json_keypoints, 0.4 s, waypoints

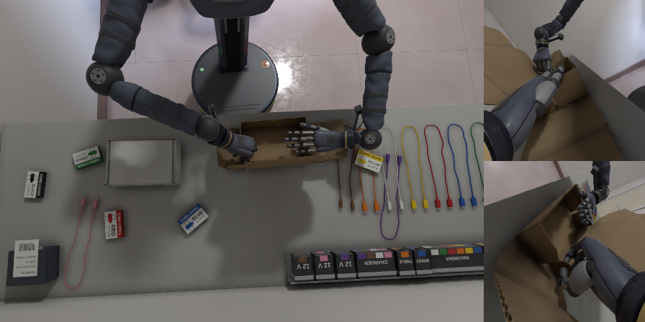R 561 -9 840, 38 1 -93, -2 100 0, 1, tips 17 34 107, 19 54 108, 6 45 63, -10 43 56, -22 42 51. L 511 225 807, -17 -48 -86, 0 87 -49, 29, tips 55 -104 73, 26 -143 97, 4 -153 102, -18 -145 98, -39 -123 84. Base. Camera 712 -42 1778, -14 2 -99, 9 100 1
{"right": {"points": [515.7, -10.2, 951.0, 561.0, -19.4, 839.8, 560.7, 1.4, 839.9], "thumb": [17.3, 34.1, 106.6], "index": [18.8, 54.5, 107.9], "middle": [6.5, 45.4, 62.8], "ring": [-10.0, 43.3, 55.8], "little": [-21.9, 41.8, 51.1]}, "left": {"points": [531.0, 282.2, 910.5, 511.1, 246.0, 795.2, 511.0, 203.2, 819.1], "thumb": [55.5, -104.2, 73.2], "index": [26.4, -143.1, 97.1], "middle": [4.4, -153.4, 101.8], "ring": [-17.9, -144.8, 97.6], "little": [-39.1, -123.5, 83.9]}, "base": [0.0, 0.0, 0.000]}

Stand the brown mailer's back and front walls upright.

{"right": {"points": [517.1, -8.8, 950.6, 562.3, -21.8, 839.3, 561.8, 6.2, 839.4], "thumb": [17.4, 31.5, 107.2], "index": [17.8, 62.8, 107.9], "middle": [6.5, 44.4, 70.5], "ring": [-9.9, 40.4, 63.0], "little": [-21.0, 39.3, 57.1]}, "left": {"points": [529.4, 281.5, 896.8, 507.6, 249.7, 780.0, 507.8, 202.0, 805.5], "thumb": [61.8, -99.0, 78.1], "middle": [4.5, -153.4, 101.9], "ring": [-17.7, -143.8, 98.5], "little": [-40.1, -120.9, 86.6]}}
